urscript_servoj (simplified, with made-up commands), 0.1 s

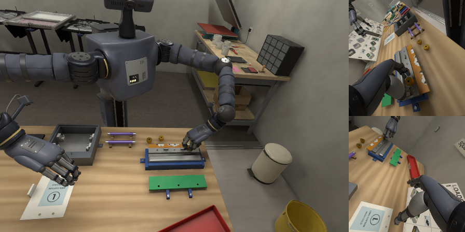R joints 81 116 -76 118 118 -63 -39, 330 -460 197, 0 0 -100, 80 60 0, 96, tips 15 -12 123, 21 106 124, 4 106 125, -13 107 122, -28 104 102. L joints 89 25 -104 83 129 -64 -79, 486 26 70, 0 0 -100, 54 84 0, 33, tips 15 -22 124, 24 -71 125, 6 -71 125, -10 -40 66, -22 -39 60. Torso joints 708. Base. Camera 733 -496 670, -46 64 -61, 74 66 13
right: servoj([1.4088, 2.0282, -1.3318, 2.0641, 2.0657, -1.0913, -0.6858])
right: rq_move(0)
right: set_thumb([0.015, -0.012, 0.123])
right: set_index([0.021, 0.106, 0.124])
right: set_middle([0.004, 0.106, 0.125])
right: set_ring([-0.013, 0.107, 0.122])
right: set_little([-0.028, 0.104, 0.102])
left: servoj([1.5605, 0.4421, -1.8157, 1.4489, 2.2440, -1.1118, -1.3721])
left: rq_move(166)
left: set_thumb([0.015, -0.022, 0.124])
left: set_index([0.024, -0.071, 0.125])
left: set_middle([0.006, -0.071, 0.125])
left: set_ring([-0.010, -0.040, 0.066])
left: set_little([-0.022, -0.039, 0.060])
set_torso([0.708])
set_base([0.000, 0.000, 0.0000])

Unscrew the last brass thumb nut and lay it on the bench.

right: servoj([1.4087, 2.0293, -1.3360, 2.0650, 2.0656, -1.0881, -0.6882])
left: servoj([1.5351, 0.2743, -1.7901, 1.2296, 2.2514, -1.4633, -1.8031])
left: set_thumb([0.016, -0.022, 0.124])
left: set_middle([0.006, -0.072, 0.125])
left: set_little([-0.021, -0.039, 0.060])
set_torso([0.709])
set_base([0.000, 0.000, 0.0001])
